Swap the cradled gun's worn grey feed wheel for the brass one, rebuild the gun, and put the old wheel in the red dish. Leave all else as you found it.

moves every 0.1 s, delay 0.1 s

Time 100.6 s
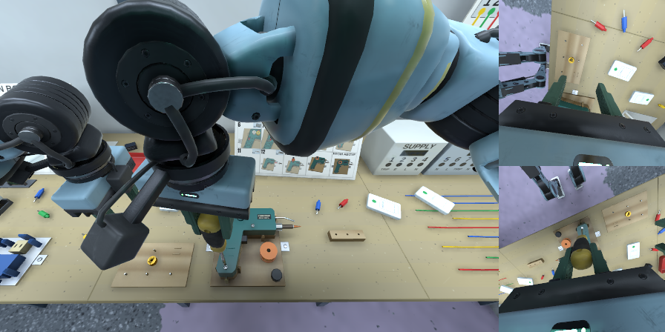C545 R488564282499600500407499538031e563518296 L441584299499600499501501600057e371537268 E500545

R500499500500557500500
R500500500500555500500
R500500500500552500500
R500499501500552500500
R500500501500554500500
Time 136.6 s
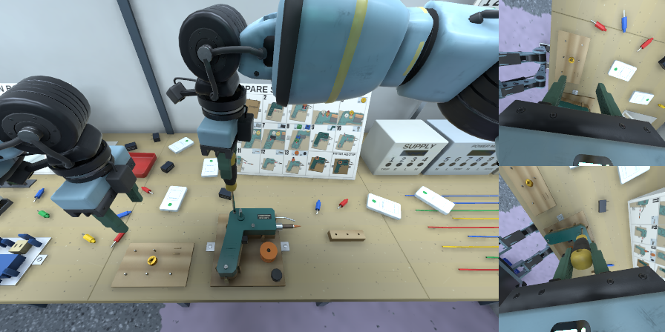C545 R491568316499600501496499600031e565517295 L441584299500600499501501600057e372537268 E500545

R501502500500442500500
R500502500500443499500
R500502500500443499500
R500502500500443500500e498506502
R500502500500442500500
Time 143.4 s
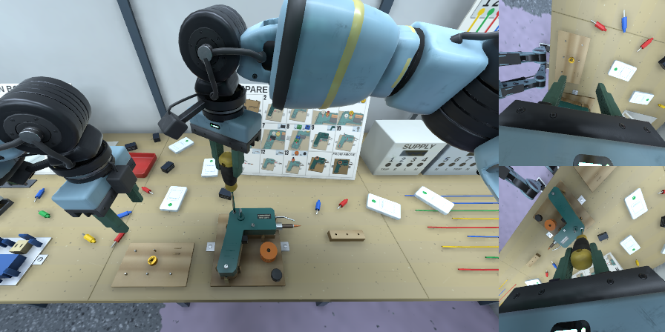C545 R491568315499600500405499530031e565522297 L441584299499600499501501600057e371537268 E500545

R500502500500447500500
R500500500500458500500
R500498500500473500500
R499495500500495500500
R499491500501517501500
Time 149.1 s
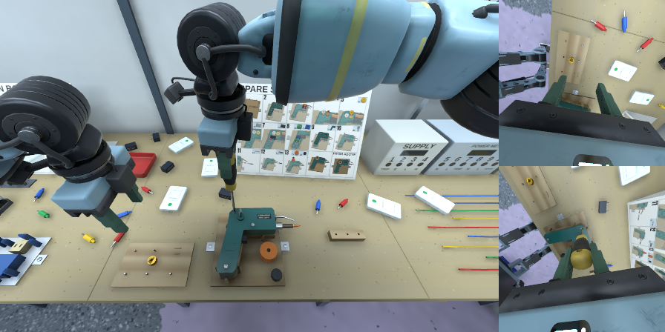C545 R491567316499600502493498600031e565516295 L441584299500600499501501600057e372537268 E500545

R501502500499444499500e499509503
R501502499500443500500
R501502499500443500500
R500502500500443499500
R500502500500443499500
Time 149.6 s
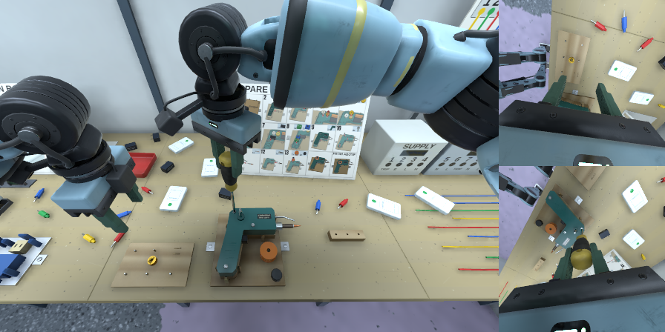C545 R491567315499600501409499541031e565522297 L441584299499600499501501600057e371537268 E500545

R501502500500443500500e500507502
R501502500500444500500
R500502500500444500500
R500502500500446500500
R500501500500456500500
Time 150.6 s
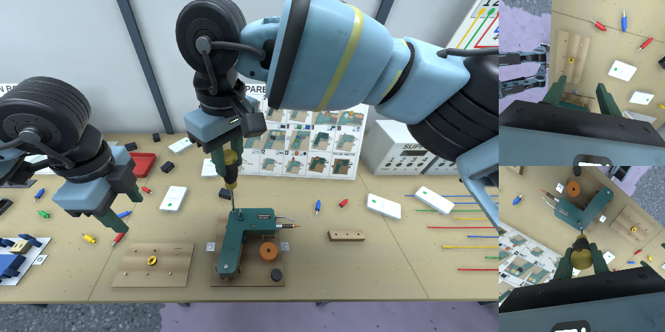C545 R491565315500600500420500440031e564524297 L441584299499600499501501600057e371537268 E500545

R500495500500553500500
R500497501500555500500
R500499501500556500500
R500500500500556500500e502490497
R500500500500556500500
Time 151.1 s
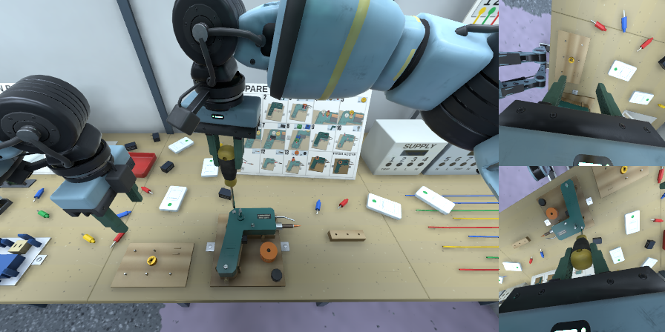C545 R491564315500600500408500540031e565519296 L441584299499600499501501600057e371537268 E500545

R500499501500556501500
R500500501500557501500
R500499501500557500500e501487495
R500500501500556500500
R500499500500556500500
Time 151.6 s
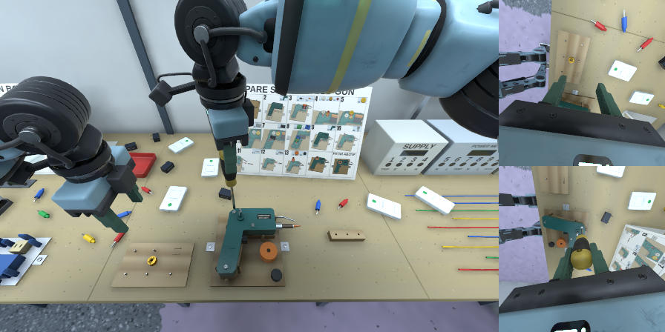C545 R491564316499600501492499600031e565513294 L441584299499600499501501600057e371537268 E500545

R501500500500557500500
R501500500500557500500e498486494
R500500500500556500500
R500499500500556500500
R501499500500556500500
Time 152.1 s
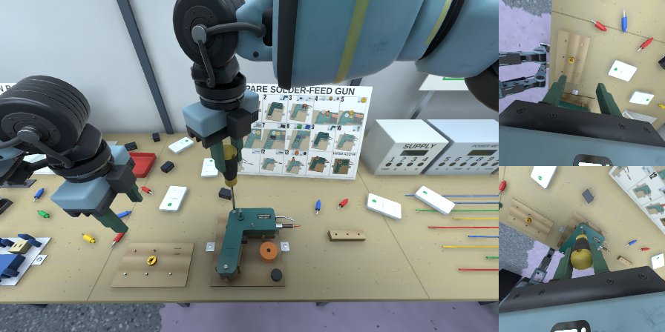C545 R491564316500600502584499555031e564507291 L441584299499600499501501600057e371537268 E500545

R501499500500557500500
R500500500500556500500e495485492
R500500500500556500500
R500499500500554500500
R501499500500550500500
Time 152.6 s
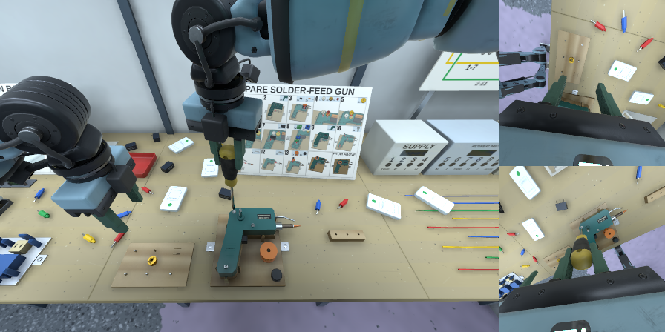C545 R491564316500600502588500453031e562500287 L441584299499600499501501600057e372537268 E500545

R500499500500538500500
R500500499500524500500
R500500500500512500500
hold
hold
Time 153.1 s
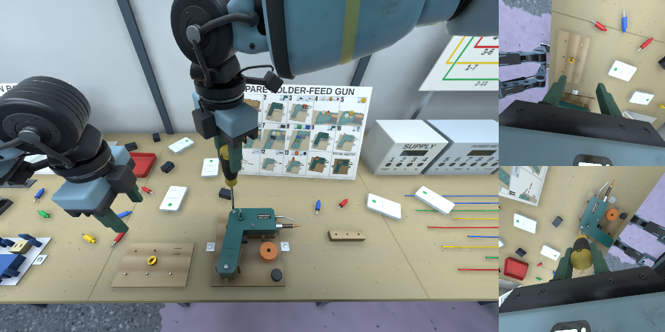C545 R491564316501600501562501422031e560497285 L441584299499600499501501600057e371537268 E500545

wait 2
R500502500
R500504500
R500507500e498499499
R500509500500499500500e499500500
R500508500500493500500
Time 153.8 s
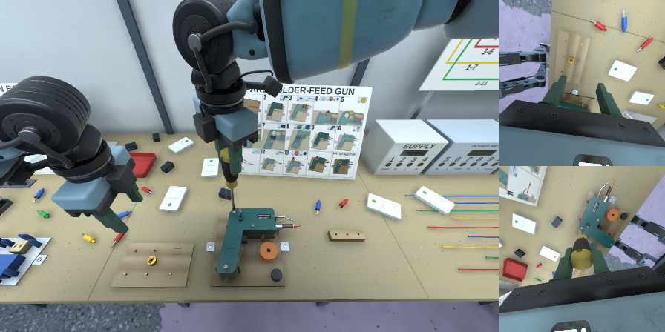C545 R491567316501600501563501422031e560497285 L441584299499600499501501600057e371537268 E500545

R501505500500485500500
R500503500500471500500
R500502500500458500500
R500502500500450500500
R500502500499446500500
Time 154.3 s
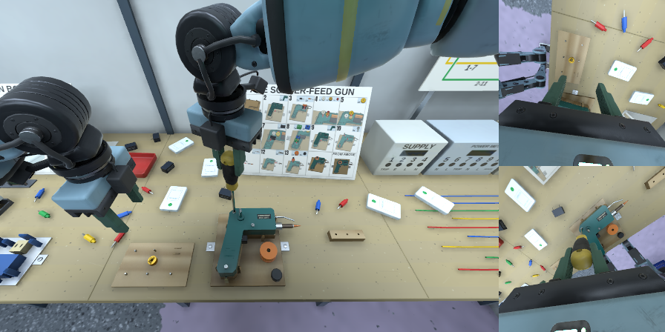C545 R491568316500600503596500473031e562502289 L441584299500600499501501600057e371537268 E500545

R500502500499444500500
R500502500499444500500e503513507
R499502500499444499500
R499502500500443499500
R500502500500443500500
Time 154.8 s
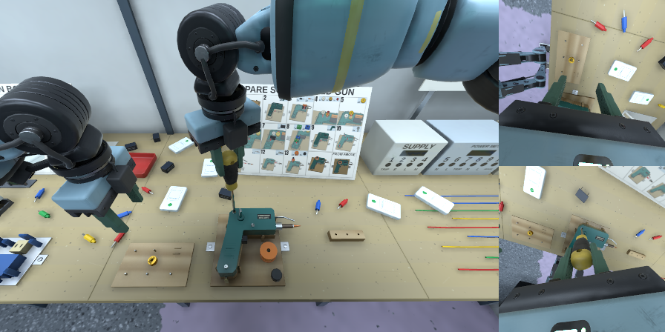C545 R491568316499600502570499571031e564510292 L441584299500600499501501600057e372537268 E500545

R501502500499444500500
R500502500499444499500e501511504
R500502499500444499500
R500502499500443499500
R501502500500443500500
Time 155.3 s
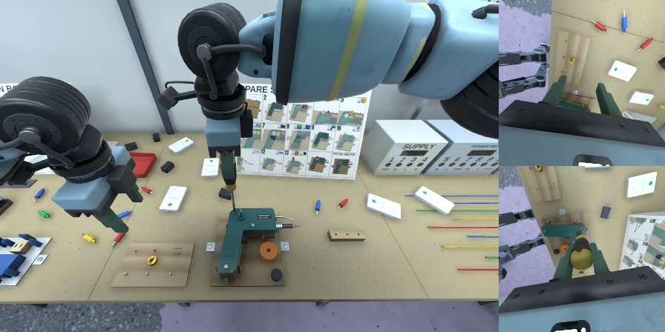C545 R491568316499600502471498596031e565516295 L441584299500600499501501600057e372537268 E500545

R501502500500444500500
R501502500500444499500e498509503
R500502500500443499500
R500502500500444500500
R501502500500444500500e500507502
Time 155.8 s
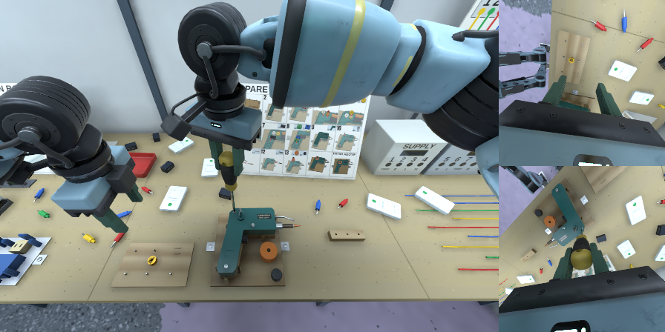C545 R491567315499600500402499520031e565522297 L441584299500600499501501600057e372537268 E500545

R501502500500447500500
R500501500500458500500
R500499500500473500500
R500495500500495500500
R499491500500516500500
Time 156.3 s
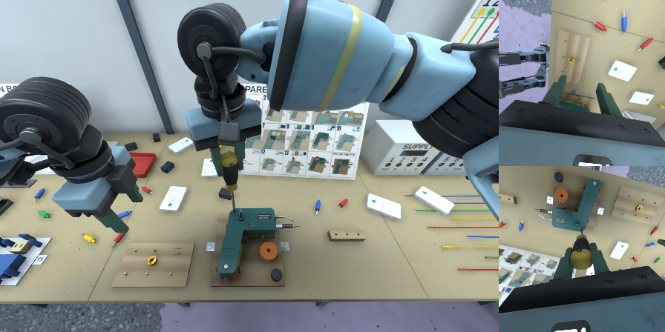C545 R491567315500600500408500461031e565524297 L441584299499600499501501600057e371537268 E500545

R499491500500535500500
R500494501500548500500e500489497
R500496501500554500500e501487496
R500498501500555500500
R500499500501556500500
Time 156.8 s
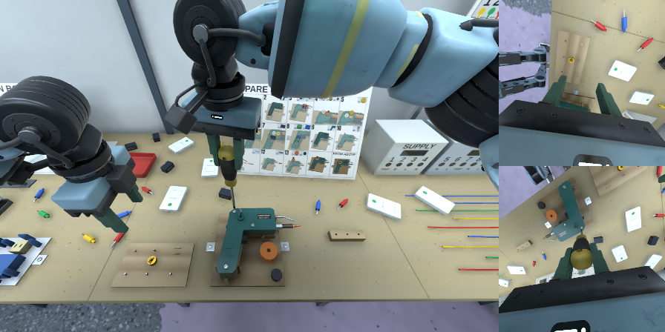C545 R491564315500600500411500545031e565518295 L441584299499600499501501600057e371537268 E500545

R500499500501556500500
R500499501500556501500
R500500501500556501500e499488496
R500500501500556500500
R500500500500556500500
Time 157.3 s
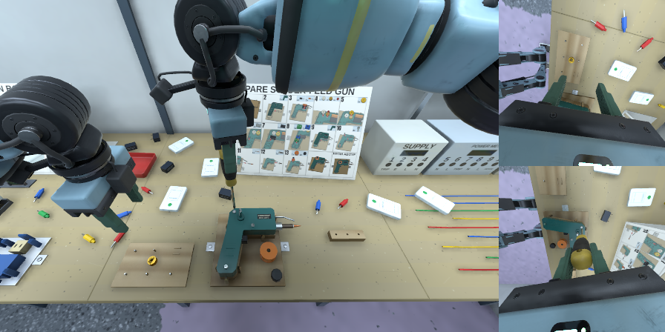C545 R491564316499600501497499600031e565512293 L441584299499600499501501600057e371537268 E500545

R501500500500556500500
R501499500500556500500e498485493
R501499500500556500500
R500499500501556500500
R500500500500556500500
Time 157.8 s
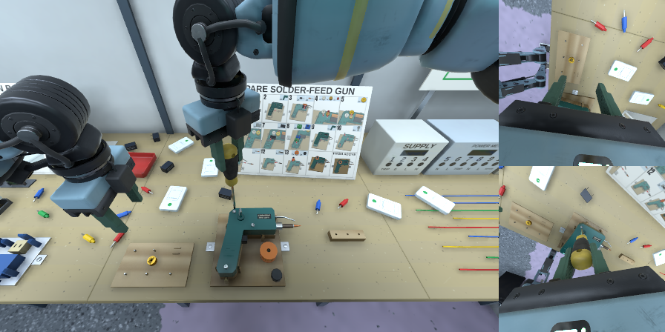C545 R491563316500600502586499551031e564505290 L441584299499600499501501600057e371536268 E500545

R501500500500556500500
R501499500500556500500e495484491
R500499499500556500500
R500500500500556500500
R500500500500556500500
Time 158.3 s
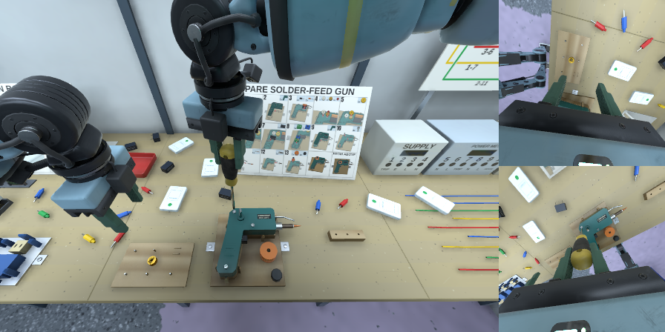C545 R491564316501600501585500448031e561498286 L441584299499600499501501600057e371537268 E500545

R500499500500554500500
R500499500500549500500
R500500500501537500500
R500500499500523500500e500499499
R500500499500511500500
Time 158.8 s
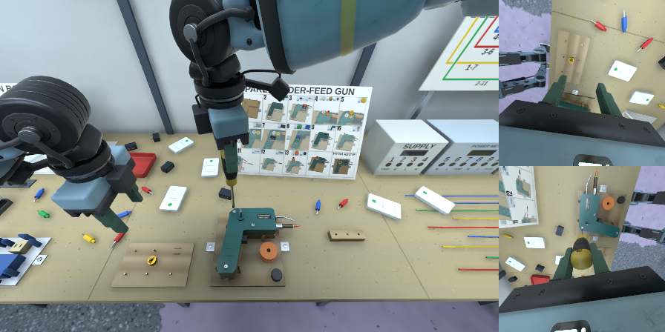C545 R491564315501600501523501403031e558493282 L441584299500600499501501600057e372537268 E500545

hold
R500499500500500500500
hold
hold
hold
R500502500
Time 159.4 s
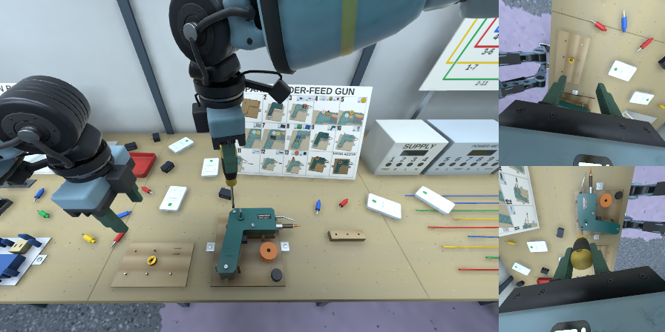C545 R491563315501600501521501402031e558493282 L441584299499600499501501600057e371537268 E500545

R500504500
R500507500
R500509500500499500500
R500508500500493500500
R500505500500484500500
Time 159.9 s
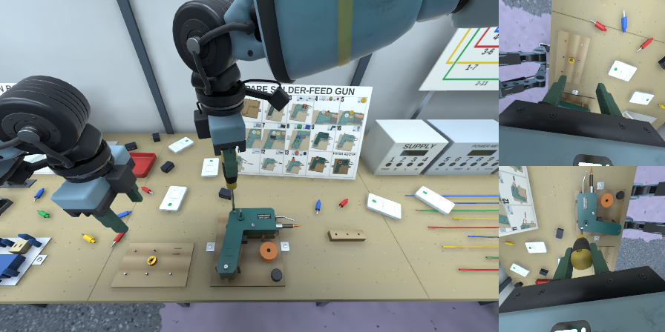C545 R491567315501600501525501403031e558495284 L441584299499600499501501600057e371537268 E500545

R499503500500471501500
R500502500500458501500
R500502500500449500500
R500502500499445500500
R500502501499444500500
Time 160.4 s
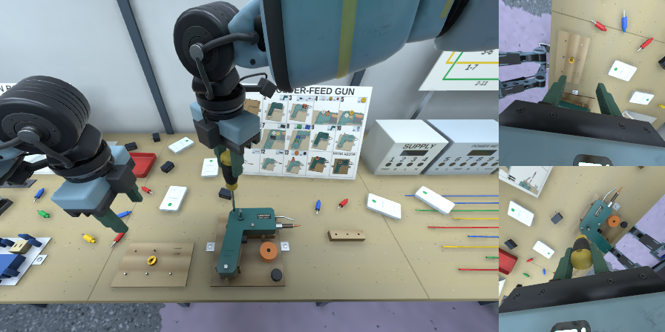C545 R491567316501600502587500451031e562501288 L441584299500600499501501600057e371537268 E500545

R500502500499443500500
R499502500499443500500
R499502500499444500500e503513507
R500502500499443500500
R500502499499443500500
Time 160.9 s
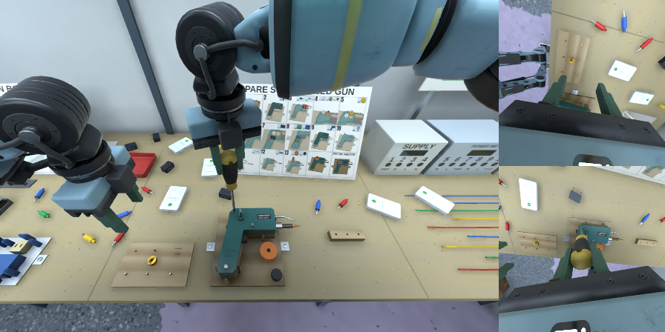C545 R491568316499600502585499553031e564509292 L441584299499600499501501600057e372537268 E500545

R500502499500444499500
R500502500500444499500
R500502500499443499500e500511504
R500502500499443499500
R500502499500444500500
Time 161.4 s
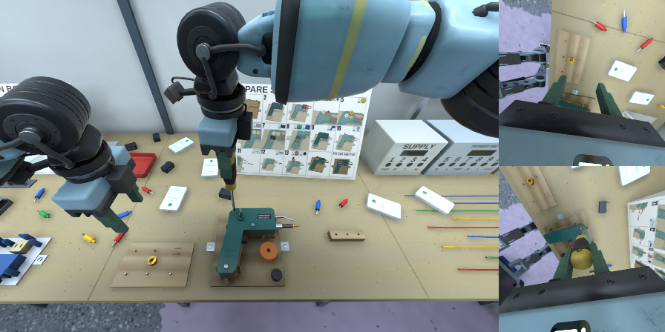C545 R490567316499600502493498600031e565515295 L441584299499600499501501600057e371537268 E500545

R501502500500444500500
R500502500500443500500
R500502500500443499500e499507502
R500502500500444500500
R500502500500444500500
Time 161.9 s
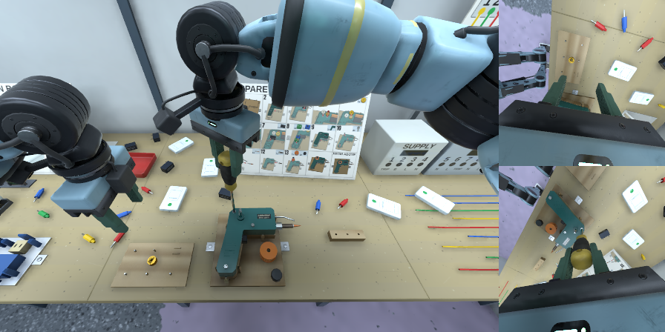C545 R491567315499600500409499542031e565521296 L441584299499600499501501600057e371537268 E500545

R500502500500443500500
R500502500500444500500
R500502500500444501500e500507502
R500502500500446501500
R500501500500457501500
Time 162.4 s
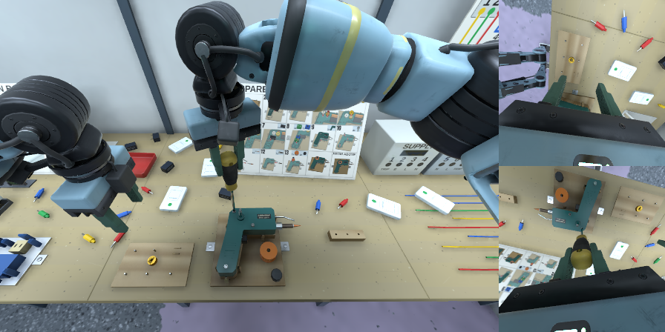C545 R491567315501600500419501441031e564525297 L441584299499600499501501600057e371537268 E500545

R499499500500471501500
R499495500500492501500
R499492500500514501500
R499491500500534501500
R500493500500547500500e500488497
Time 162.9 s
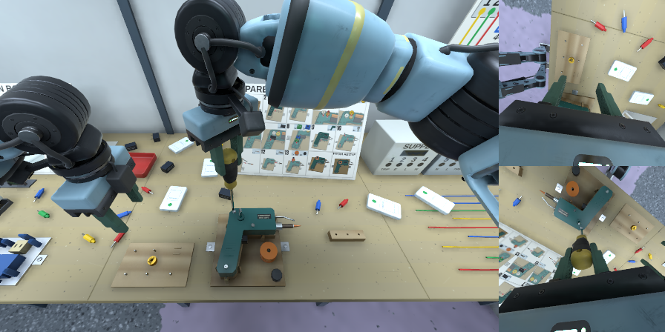C545 R491564315500600500418500442031e564524297 L441584299499600499501501600057e371537268 E500545

R500496500500553500500e499487497
R499498500500555500500e501490497
R500499501500556500500
R500499501500556500500
R500500501500556501500
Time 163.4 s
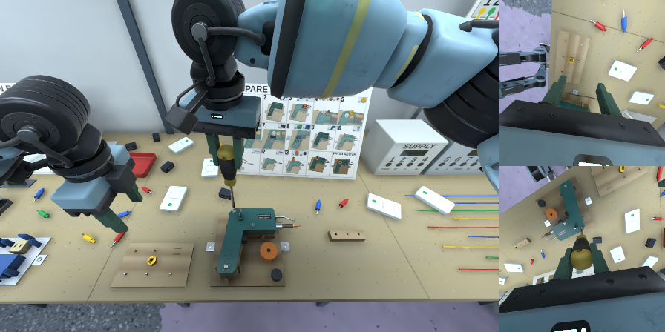C545 R491563315500600501409499542031e564518296 L441584299499600499501501600057e371537268 E500545

R500500501500556501500e501490497
R500499500500556500500
R500499500500556500500
R500500501500557500500
R501500501500557500500e499485494
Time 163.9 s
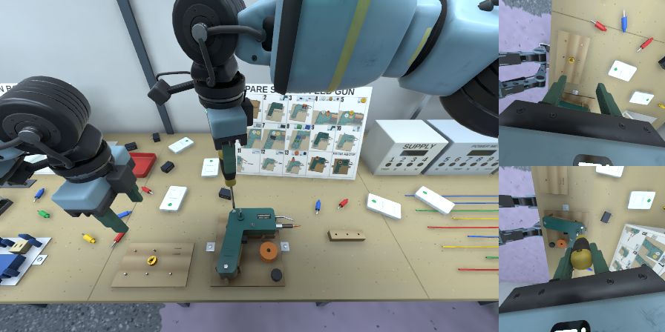C545 R491563316499600501494499600031e565514294 L441584299499600499501501600057e371537268 E500545

R501500500500556500500
R501499500500556500500
R500499500500556500500
R500499500500556500500
R501500500501557500500
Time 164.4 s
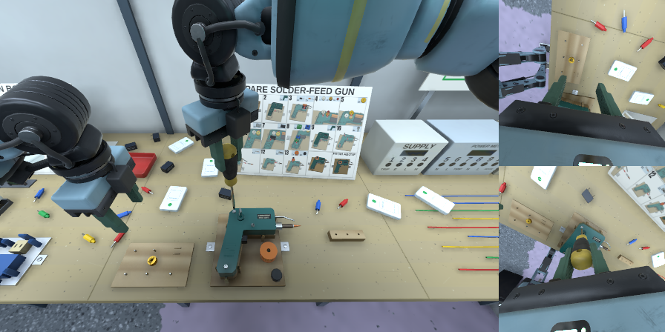C545 R491563316500600501585499553031e564506291 L441584299499600499501501600057e371537268 E500545

R501500500501557500500e496485492
R501500500500556500500
R500499500500555500500
R500499500500554501500e494485491
R500499499500550500500
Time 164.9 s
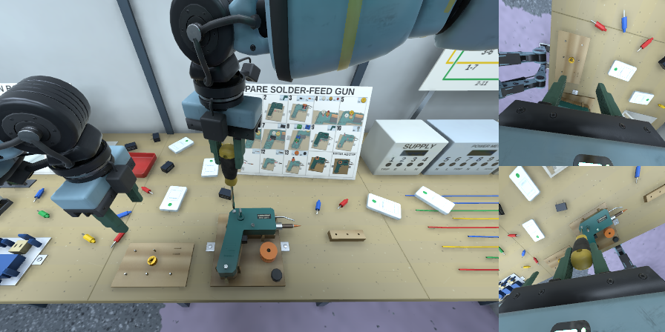C545 R491563316501600502592500460031e562500287 L441584299499600499501501600057e371537268 E500545

R500500499500537500500
R500500500500524500500
R501500500500512500500
hold
hold
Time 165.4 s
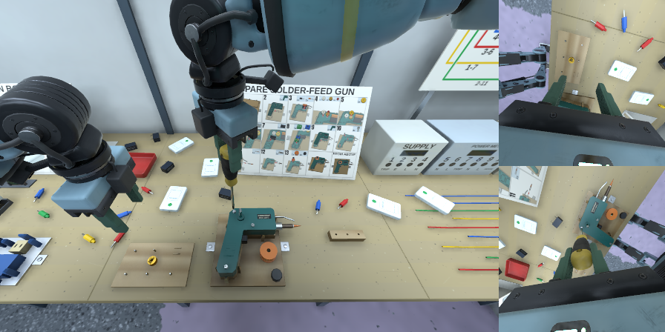C545 R491563315501600501561501421031e560496284 L441584299499600499501501600057e371537268 E500545

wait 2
R500501500
R500503500
R500507500
R500509501500499500500
R500508501500494500500
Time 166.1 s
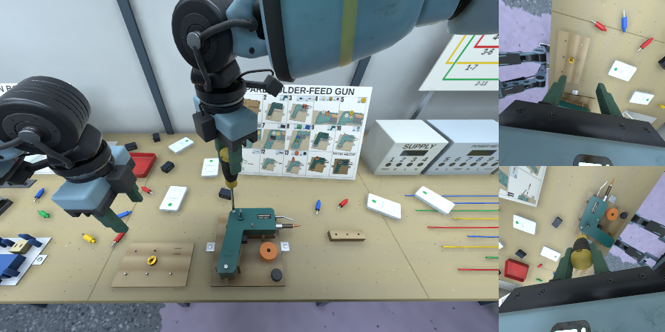C545 R491566316501600501561501421031e560497285 L441584299499600499501501600057e371537268 E500545

R500505500500487500500
R499503500500474500500
R499502500500462500500
R500502500499453501500
R500502500499448501500e507513508
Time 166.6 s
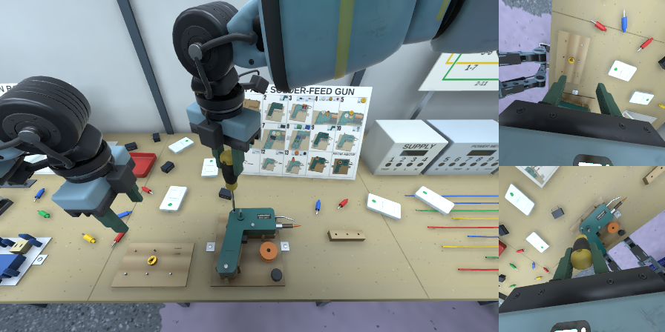C545 R491567316501600502594500466031e562502288 L441584299500600499501501600057e372537268 E500545

R499502500499445500500
R499502500499445500500
R500502500499445500500
R500502500499445500500
R500502499499445500500e503511505
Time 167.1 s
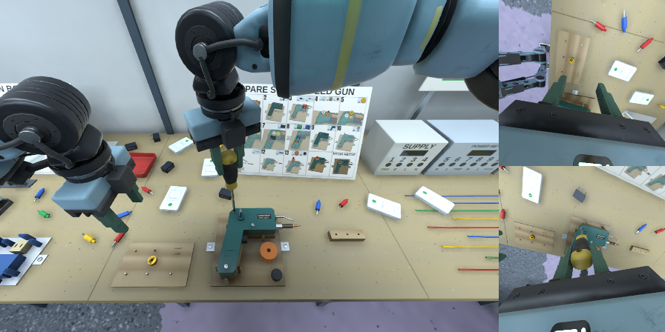C545 R491567316500600502576499564031e564509292 L441584299499600499501501600057e371537268 E500545

R500502499500445500500
R500502499500445500500
R500502500499446499500
R500502500499446499500
R500502500500445500500
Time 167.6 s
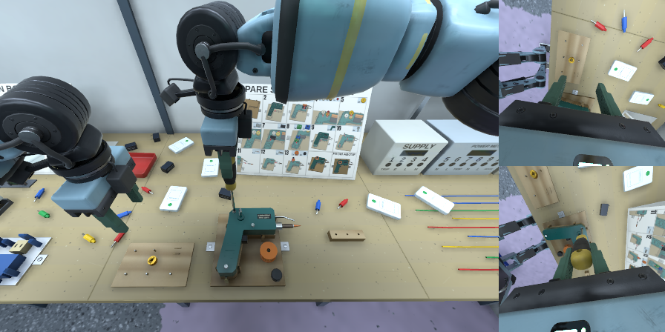C545 R490567316499600501484498599031e565515295 L441584299499600499501501600057e371537268 E500545

R500502499500445500500e501509503
R500502499500445500500
R500502500500445500500
R501502500500446500500
R500502500500448500500
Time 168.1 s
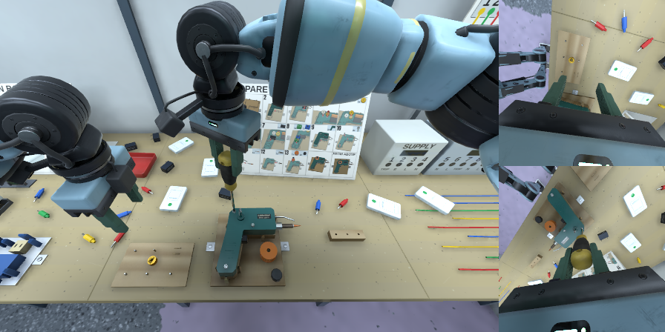C545 R491567315499600501407499536031e565521296 L441584299499600499501501600057e371537268 E500545

R500502500500451500500e498506502
R500502500500463500500
R500502500500477500500
R500502500500488500500
hold
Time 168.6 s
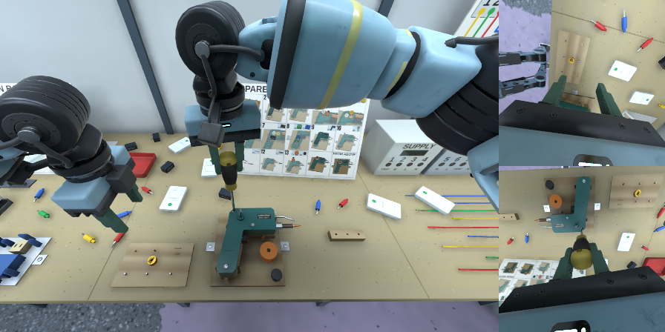C545 R491567315500600500403500477031e565523297 L441584299499600499501501600057e371537268 E500545

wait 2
R500501500
R500499500
R500497500
R500492500
R501486500 L501500500501500500527
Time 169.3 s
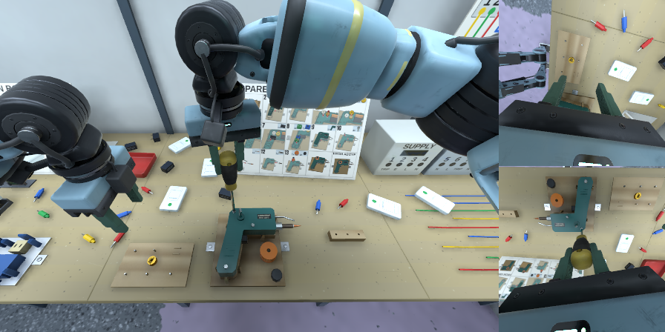C545 R491566315500600500403500477031e565522296 L441584299499600499501501600057e371537268 E500545

R505480499500502500500 L507500502
R513476498500503500500 L517500503
R528477497500506500500 L533500506
R541482495500509500500 L546500509
R549488494500511501500e546493490 L554500511e545493537
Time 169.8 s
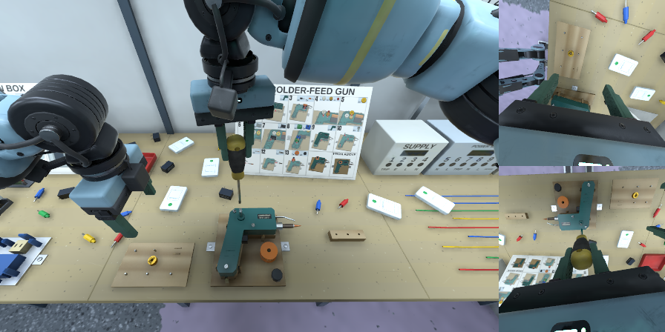C545 R500555314500600501401500484031e575517294 L452584301500600500501500600084e382536279 E500545

R553493493499512500500e550496487 L556501511e549493535
R554496492499512500500e550501485 L557500511500500500500e552495532
R553498492500511500500e548503482 L556501511e553496526
R554499493500511499500e547504479 L555503510
R554498493499512499500 L553506510
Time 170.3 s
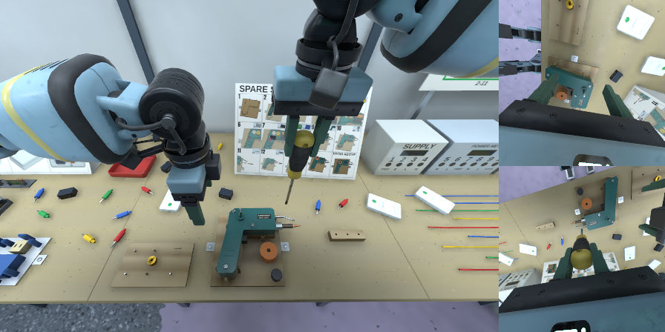C545 R529552309499600501400499506031e602517285 L483585307499600500501500600084e410533295 E500545

R554498492499512500500 L545516509
R553498492500512500500 L535525508
R551498493500511500500e537506469 L523524505
R548498494500510500500 L513518503
R535498495500508500500 L505510501
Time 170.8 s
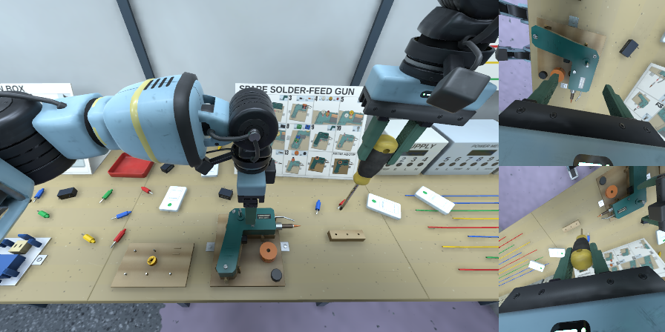C545 R558552305499600501404499528031e624522268 L502594310499600500501500600084e427538299 E500545

R522499497499505499500
R510499499
hold
R500500500
hold
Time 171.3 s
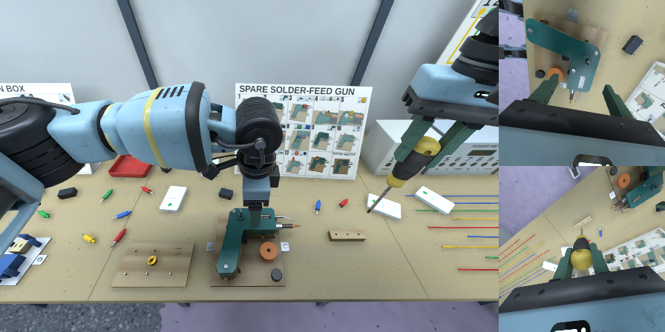C545 R566551304499600500406499534031e627523265 L503596310500600500501500600084e427539299 E500545

hold
L499504500500500500494
L499510501
L499518501
L499524501500499500500
L499526501
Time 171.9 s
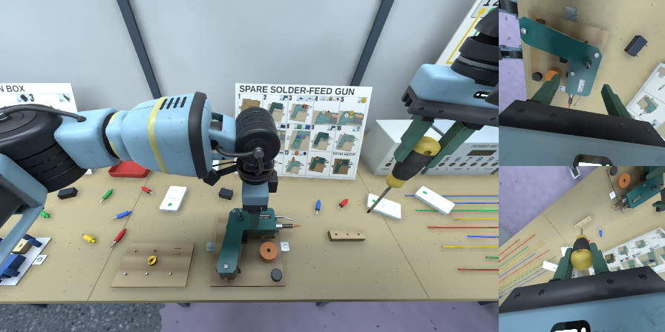C545 R566551304499600500406499534031e627523265 L503603311500600500500500600078e427543299 E500545

L499524501
L500519500
L500514499
L500509500
L500506500
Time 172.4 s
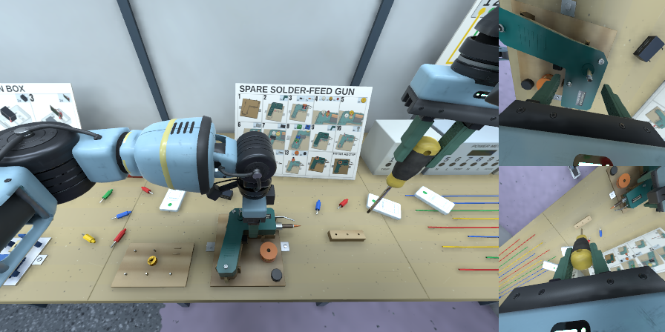C545 R566551304499600500406499534031e627523265 L503613311500600500500500600078e427548299 E500545

L500503500
hold
L500500500500500500494
L500500500
hold
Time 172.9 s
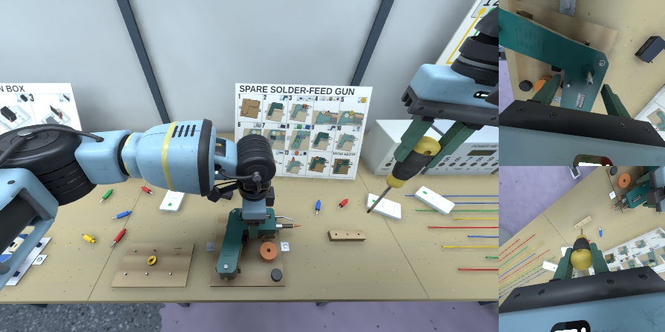C545 R566551304499600500406499534031e627523265 L503614311500600500500500600072e427549299 E500545

L500500500500500500494
hold
L500500500500500500494
hold
L500500500500500500494
